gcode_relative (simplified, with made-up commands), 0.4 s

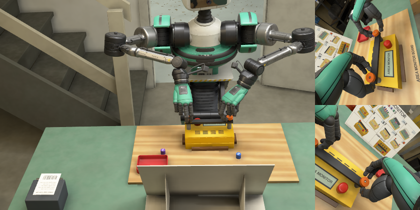R 536 -85 135, 0 2 -100, 100 9 0, 30, tips 14 24 125, 24 70 126, 6 69 125, -10 41 63, -22 40 57. L 536 85 137, 1 2 -100, -53 85 1, 30, tips 15 -24 124, 24 -69 125, 6 -69 125, -9 -39 65, -21 -38 58. Base. Camera 2077 -63 1151, -85 -8 -53, -6 100 -6

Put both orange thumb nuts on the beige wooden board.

T1 G91 G1 X-0.5 Y0.2 Z-1.1 A-0.3 B1.3 C-46.9 S29.8
T1 M100 (ring) 0.1 0.0 2.4
T1 M100 (little) -0.3 0.0 1.6
T2 G91 G1 X-0.7 Y-0.1 Z-1.1 A-0.5 B-0.1 C-47.2 S30.6
T2 M100 (ring) -0.9 -0.9 0.6
T2 M100 (little) -0.4 -1.0 1.1
